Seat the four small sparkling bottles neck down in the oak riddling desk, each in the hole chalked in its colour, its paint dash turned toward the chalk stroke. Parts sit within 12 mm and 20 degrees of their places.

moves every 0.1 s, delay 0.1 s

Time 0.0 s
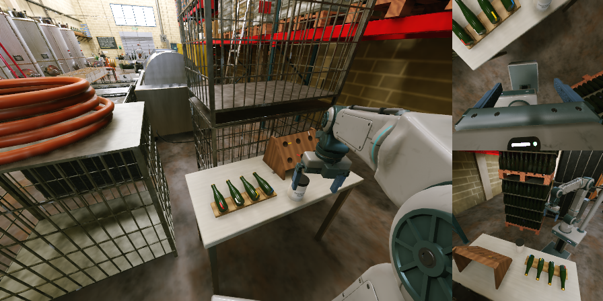C533 R571594338500600500600500491110e542524257

hold
B500500498
B500500491
B500500481
B500500469
R501500500 B500500460
B500500452
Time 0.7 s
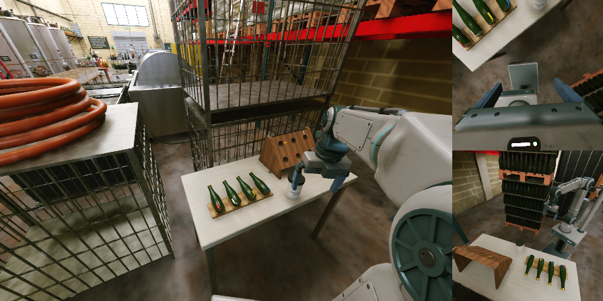C533 R571594338500600500600500491110e542524257

B500500444
B500500437
B500500430
R501500500 B500500424
B500500419
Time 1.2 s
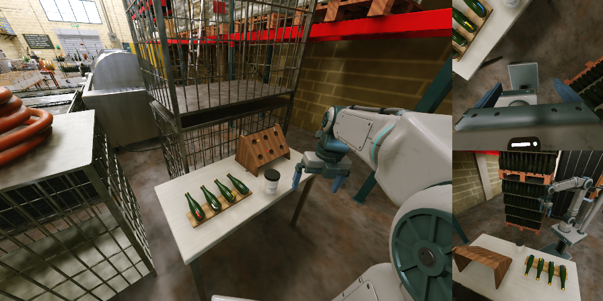C533 R571594338500600500600500491110e542524257

B500500415
B500500413
B500500411
B500500410
B500500410
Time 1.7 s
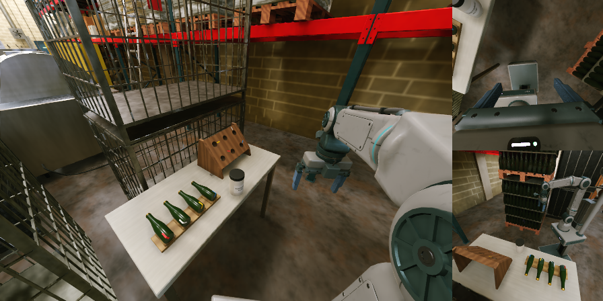C533 R571594338500600500600500491110e542524257

B500500412
B500500415
B500500420
B500500425
B500500431
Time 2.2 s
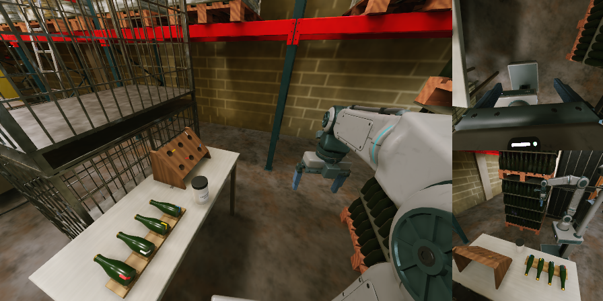C533 R571594338500600500600500491110e542524257

B500500437
B500500445
B500500454
R499500500 B500500464
B500500473
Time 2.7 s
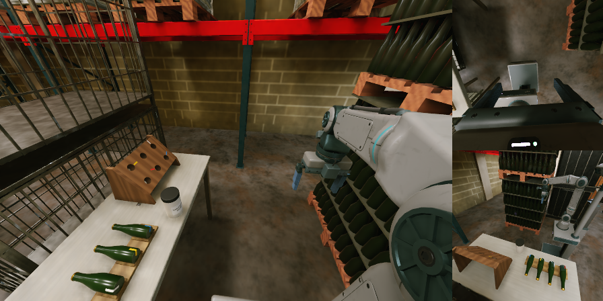C533 R571594338500600500600500491110e542524257

B500500483
R499500500 B500500492
B503500498
B509500500
B518500501
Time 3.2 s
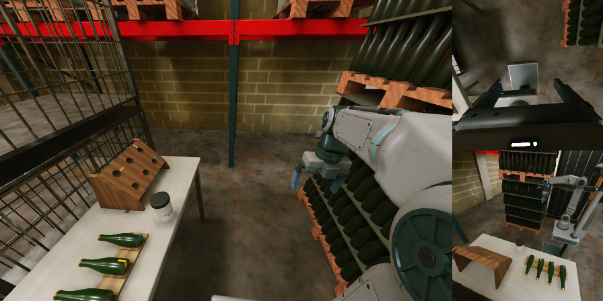C533 R571594338500600500600500491110e542524258

B526500501
B534500500
B541500500
B548500500
B554500500
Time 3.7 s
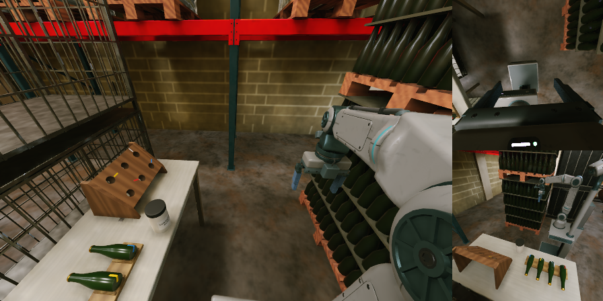C533 R571594338500600500600500491110e542524259

B559500500
B564500500
B568500500
B572500500
B575500499
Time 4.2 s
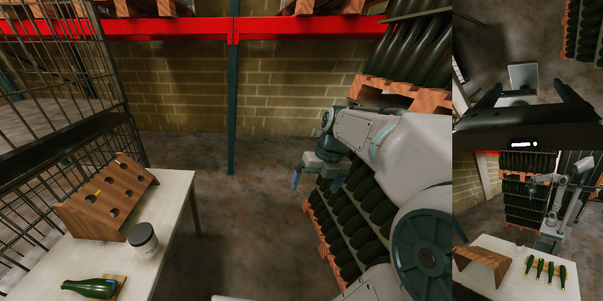C533 R571594338500600500600500491110e542524257

B577500499
B578500499
B578500500
B577500500
B576500500
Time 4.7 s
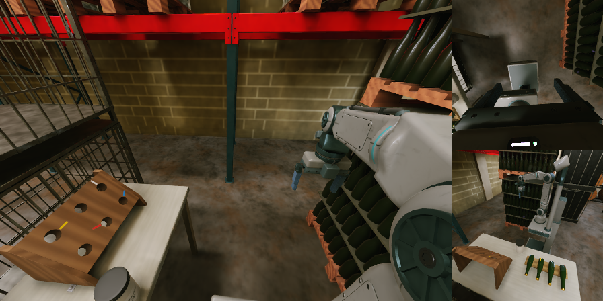C533 R571594338500600500600500491110e542524257

B574500500
B571500500
B566500500
B562500500
B557500500
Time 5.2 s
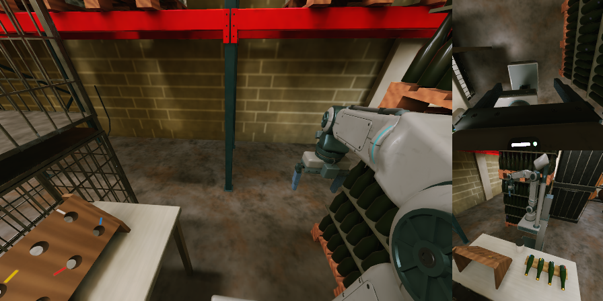C533 R571594338500600500600500491110e542524260

B551500500
B544500500
B537500500
B530500500
B523500500
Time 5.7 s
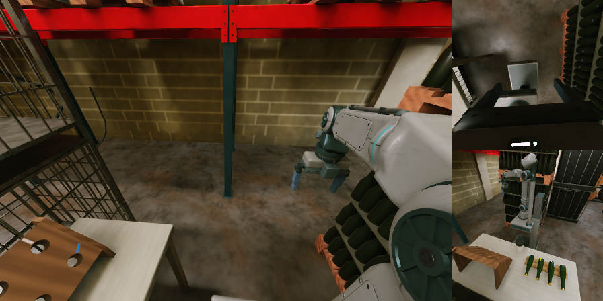C533 R571594338500600500600500491110e542524256

B515500500
hold
B501500503
B499500509
B500500518
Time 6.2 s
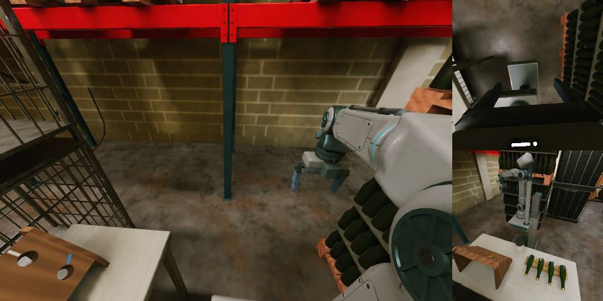C533 R571594338500600500600500491110e542524257

B500500527
B500500534
B500500541
B500500548
R499500501 B500500554
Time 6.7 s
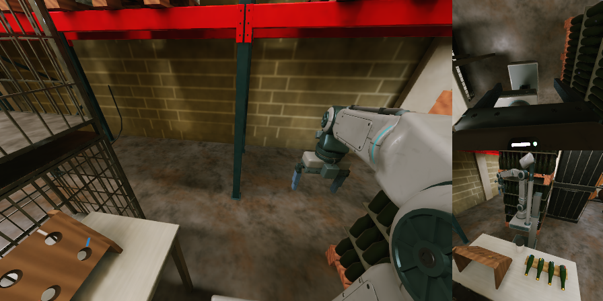C533 R571594338500600500600500491110e541524257

B500500560
B500500566
B500500572
B500500577
B500500580
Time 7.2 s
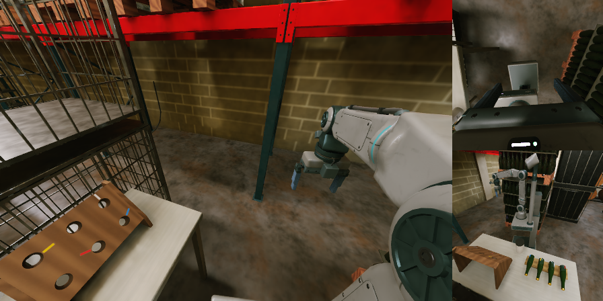C533 R571594338500600500600500491110e541524257

B500500584
B500500587
B500500590
B500500592
B500500593
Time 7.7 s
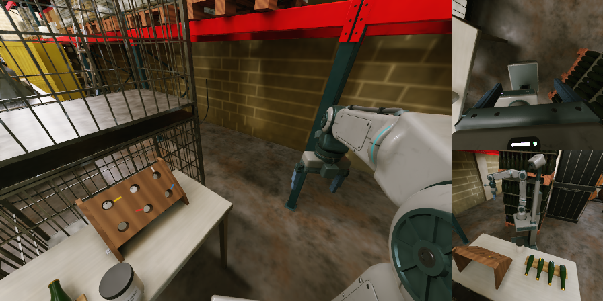C533 R571594338500600500600500491110e542524257

B500500593
B500500592
B500500590
B500500589
B500500586
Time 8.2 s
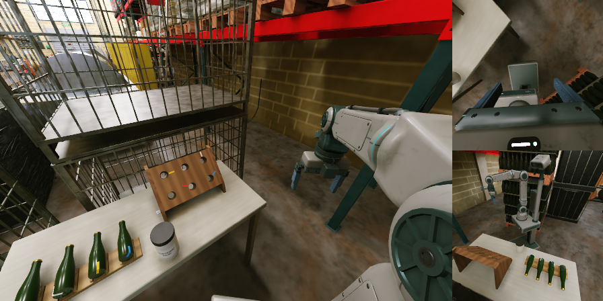C533 R571594338500600500600500491110e541524257

B500500583
B500500579
B500500575
B500500570
B500500564
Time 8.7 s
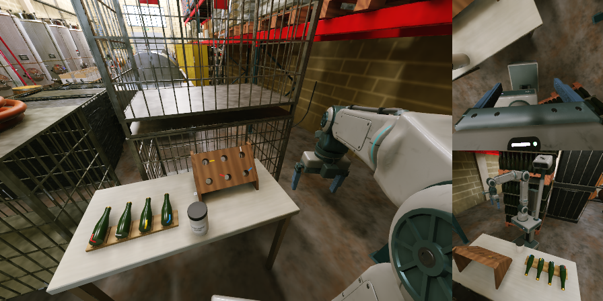C533 R571594338500600500600500491110e541524257

B500500557
B500500551
B500500544
B500500537
B500500529
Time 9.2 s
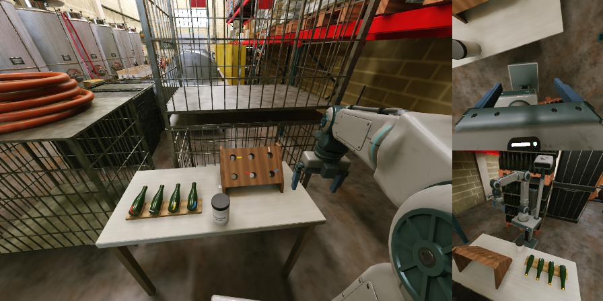C533 R571594338500600500600500491110e542524257

R501500499 B500500522
B500500514
B500500507
hold
hold
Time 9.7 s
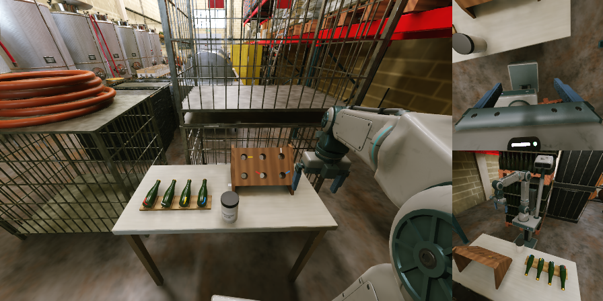C533 R571594338500600500600500491110e542524257

hold
R493503504501500500463
R485506509502500500500
R474510514503500500500
R466513518504499500500
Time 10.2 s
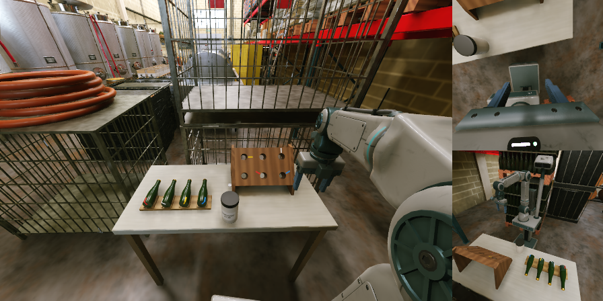C533 R564596342500600503600500491073e541524257

R457516521506499500500
R452518523507499500500
R449519521508499500500
R448519519508499500500
R447518516508499500500
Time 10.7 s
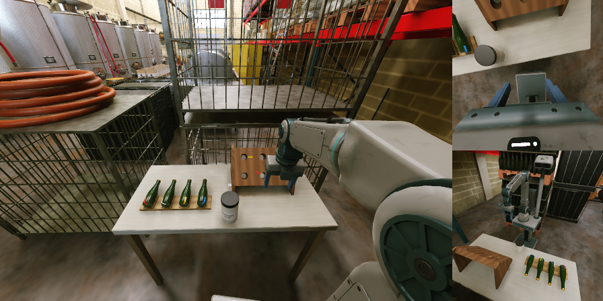C533 R542605352501599514600500493073e541524259

R446518514509499500500
R445519512510499500500
R445518510510499500500
R445518509509499500500
R445518509509499500500
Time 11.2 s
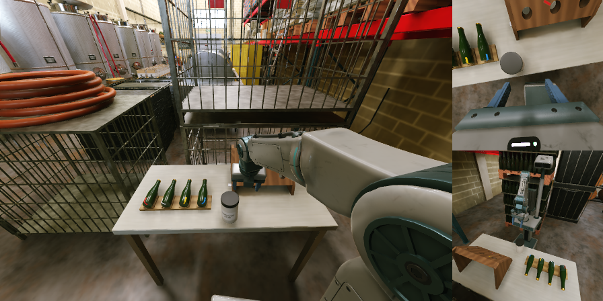C533 R515614358501596529600500494073e539524264

R445519509509499500500
R446518510510499501500
R446518511509499501500
R446518511509499500500
R445518511509499500500
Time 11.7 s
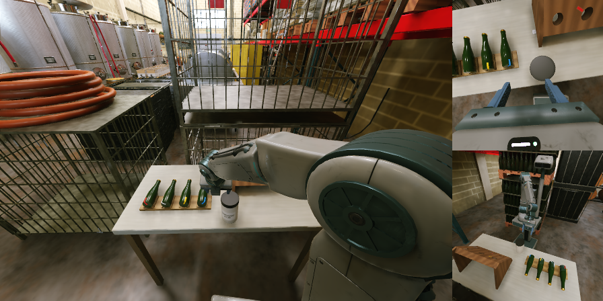C533 R485624363501589545600501497073e534526278

R446518511509499500500
R447518511509499500500
R446518512509499500500
R446518512510499500500
R447518511510499500500e462522527
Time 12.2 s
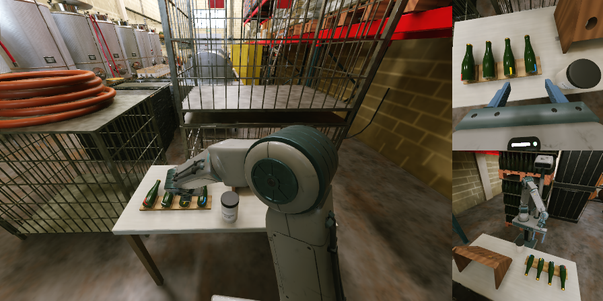C533 R460632369500582557600501498073e518534294

R447518511509499500500
R447518511509499500500
R446518511509499500500
R446518510510499500500
R447517511510499500500
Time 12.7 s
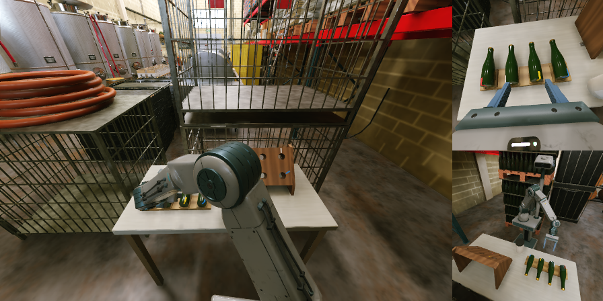C533 R433642374500572569600500500073e497548304

R447518511510499500500
R447518511509499500500
R449518511509499500500
R456516512508499500500
R465515512507499500500
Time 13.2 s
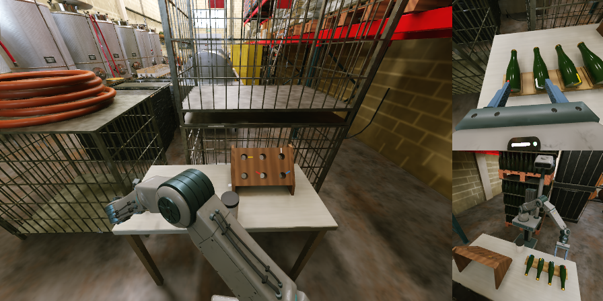C533 R407651379499561579600500502073e477568306

R478512511
R488509509502499500500
R496504506
R499501502501500500500
hold
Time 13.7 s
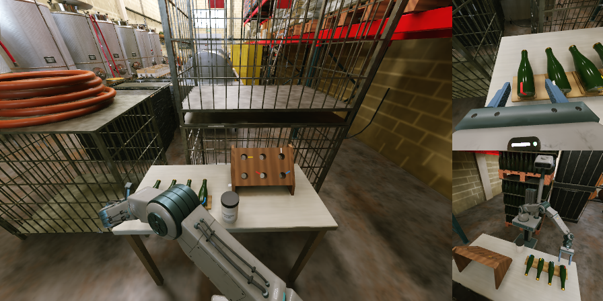C533 R400655383498557582600500502073e471577307

hold
R501500501
hold
hold
R500500499
hold
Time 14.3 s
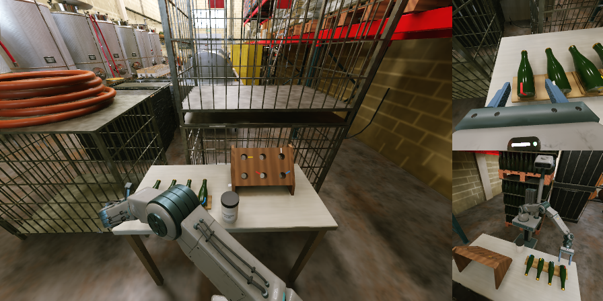C533 R400655383498557582600500502073e471577307

hold
R498503505
R497507512
R495513519500499500500
R494516524
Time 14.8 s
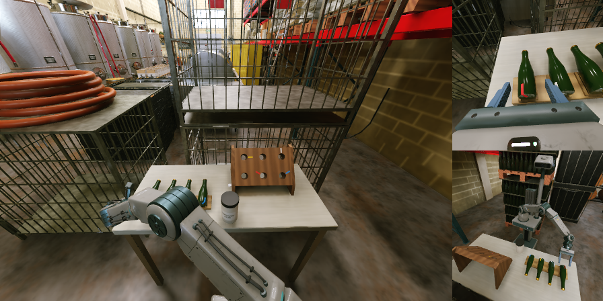C533 R399657387498557582600500502073e470581309

R496520525
R498522524
R500520519
R500516515
R500511511
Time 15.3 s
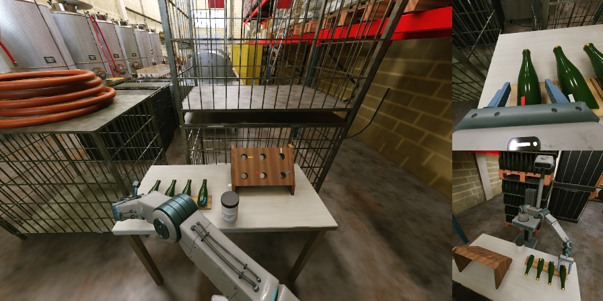C533 R397668398498557582600500503073e468594314

R500508509
R500504505e502507505
hold
hold
R500500500500500500463
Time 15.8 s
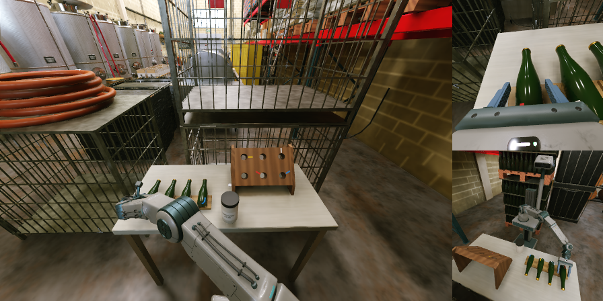C533 R397669400498557582600500503072e468597315

hold
hold
hold
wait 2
R501492499
R503482499499499500500
